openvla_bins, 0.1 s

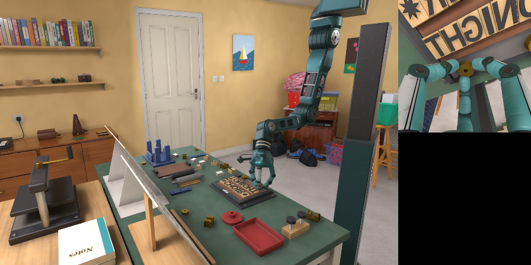R 261 222 1031, 3 97 26, 43 -24 87, 24, tips 0 -19 152, 19 11 153, -17 10 152. Base. Camera 526, -3 -97 -26

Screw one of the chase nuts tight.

128 128 128 128 128 128 52 128 128 128 128 128 128 128 128 128 128 128 128
